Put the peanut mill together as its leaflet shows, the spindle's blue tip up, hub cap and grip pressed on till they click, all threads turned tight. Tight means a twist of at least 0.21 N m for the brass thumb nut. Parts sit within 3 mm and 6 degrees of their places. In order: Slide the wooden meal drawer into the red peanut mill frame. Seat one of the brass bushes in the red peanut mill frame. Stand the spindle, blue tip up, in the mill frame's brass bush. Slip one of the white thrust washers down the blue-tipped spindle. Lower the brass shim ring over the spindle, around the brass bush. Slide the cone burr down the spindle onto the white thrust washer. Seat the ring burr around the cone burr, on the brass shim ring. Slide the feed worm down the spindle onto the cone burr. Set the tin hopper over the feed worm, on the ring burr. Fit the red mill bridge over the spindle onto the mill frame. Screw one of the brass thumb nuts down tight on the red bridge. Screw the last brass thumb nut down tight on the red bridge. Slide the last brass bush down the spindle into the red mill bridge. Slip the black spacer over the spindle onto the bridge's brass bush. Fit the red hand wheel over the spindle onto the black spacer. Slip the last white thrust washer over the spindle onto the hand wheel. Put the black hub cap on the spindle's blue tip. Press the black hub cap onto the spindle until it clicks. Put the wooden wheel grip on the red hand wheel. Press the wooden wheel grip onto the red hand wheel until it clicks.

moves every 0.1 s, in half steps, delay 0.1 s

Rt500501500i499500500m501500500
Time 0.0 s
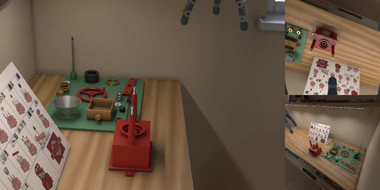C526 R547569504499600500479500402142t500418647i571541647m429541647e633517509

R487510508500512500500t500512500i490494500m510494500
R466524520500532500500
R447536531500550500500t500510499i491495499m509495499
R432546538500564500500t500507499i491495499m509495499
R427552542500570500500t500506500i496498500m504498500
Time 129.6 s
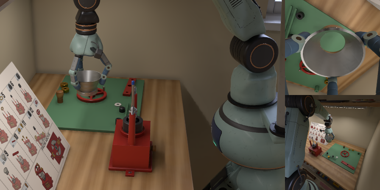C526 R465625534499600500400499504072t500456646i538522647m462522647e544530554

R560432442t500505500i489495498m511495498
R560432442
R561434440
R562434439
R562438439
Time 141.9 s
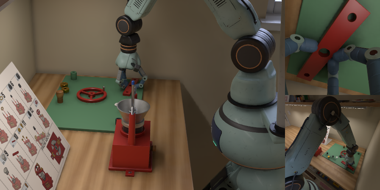C526 R492670615500600500401500516019t500468633i503507632m490507630e537538586

R502444455
R502434433500498500500
R502432421500498500500
R502436416498496499500
R503438415
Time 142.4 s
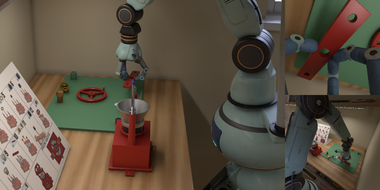C526 R492654599500600501401500514019t500468633i503507632m490507630e549528574

R501440415498498499500i493488491
R502442413500498500500
R502444413500498500500
R502444413498498499500
R500444412498496499500
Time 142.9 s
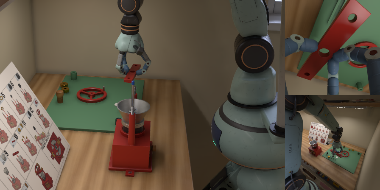C526 R493640578500600501401499512019t500468633i503507632m490507630e559522567

R501446411
R501446411498498499500
R500446410498498499500
R501448408498496499500
R501450408
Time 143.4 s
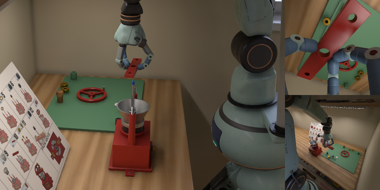C526 R493625553500600501400500509019t500468633i503507632m490507630e568520562

R501450408
R501454408497498500500
R499456407497496500500
R500456405
R501460403500498500500
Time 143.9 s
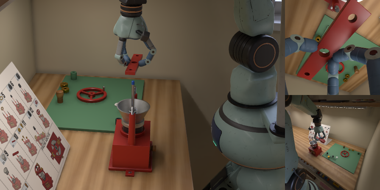C526 R494611525500600500400500506019t500468633i503507632m490507630e568520559

R502468406500496500500
R501478411
R500498434
R500512461i493487490
R500510483
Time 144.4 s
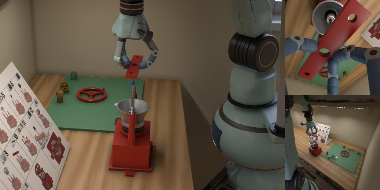C526 R494606503500600501400500505019t500468633i503507632m490507630e562522552

R501504496
R500500500498498499500
hold
hold
R500508500502494504500
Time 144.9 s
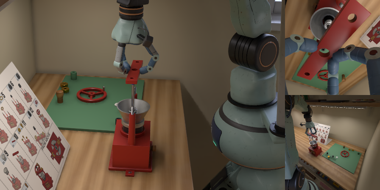C526 R494608502500600500400500504018t500468633i503507632m490507630e562522552

R497520500506488509500
R498528499504490508500
R500530500502494504500
R502534501
R503538500
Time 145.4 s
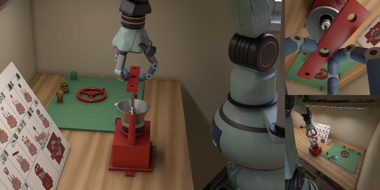C526 R494614502495600503400495497018t500468633i503507632m490507630e561523550

R503538500
R501534498
R500518500
hold
hold
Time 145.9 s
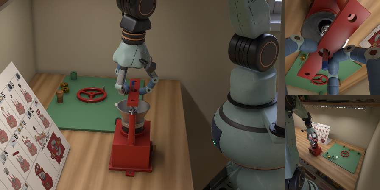C526 R494623502495600503400495497018t500468633i503507632m490507630e559524549

hold
R503502500
R503506500502500501500
R500510500t500511495i493486490
R500510500
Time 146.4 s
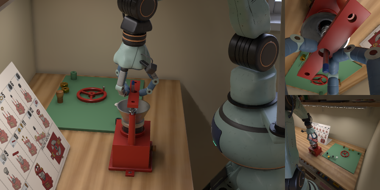C526 R494624502494600503400494497018t500468633i503507632m490507630e559524549

R502514501
R502520501
R500522500
R500518500
R500510500
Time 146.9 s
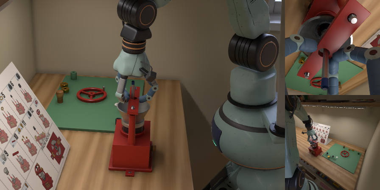C526 R494629502494600504400494497018t500467633i503507632m490507630e557525547

hold
hold
hold
R500500500t500506498i496494495m503497497
Rt500501500i499500500m501500500
Rt500498503i502501500m498501500
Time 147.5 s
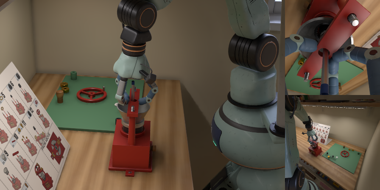C526 R494630502494600504400494497019t500467633i503507632m490507630e557525547

Rt500496505i504502500m496502500
Rt500491511i516507500m485508501
Rt500487510i532515506m480511508
Rt500493507i526511507
Rt500501501i515505505m490505506
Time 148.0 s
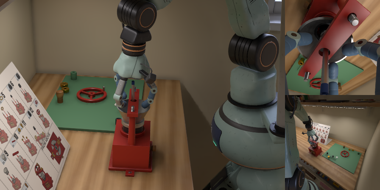C526 R494630502494600504400494497059t500454646i529519637m472517637e557525547

Rt500504497
Rt500507493
hold
hold
R500496500m499500500
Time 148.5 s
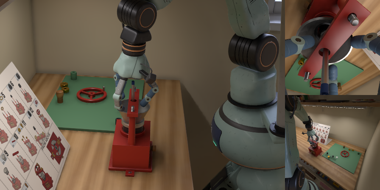C526 R494630502494600504400494497059t500462639i533519639m468518639e557525547

R500494500
R500478500
R500450500
R500428500
R500422500
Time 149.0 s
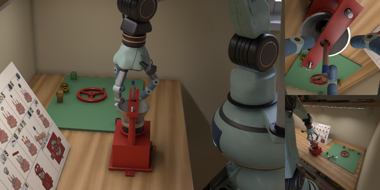C526 R494622502494600503400494497059t500462639i533519639m468518639e559524549

R500432500
R498452499
R498470499
hold
R500498500
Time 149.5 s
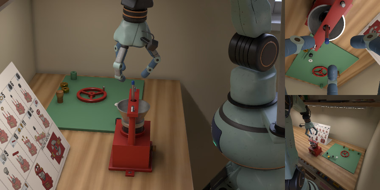C526 R494608502494600503400494497059t500462639i533519639m468518639e563522552

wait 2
Rt500498502i501501502m498501502
Rt500488506i510506506m489506506
Rt500472509i524513509m476514509
Rt500464506i532518506m469518506
Rt500470501i526515501m473516501
Ri516509498
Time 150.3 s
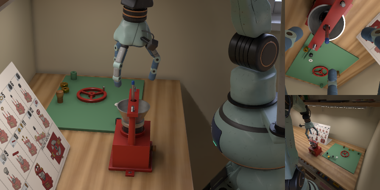C526 R494608502494600504400494497112t500435649i555532648m445531648e563522552

Rt500493498
Rt500498499
hold
hold
R487498522500494500500t500513500i489494500m511494500
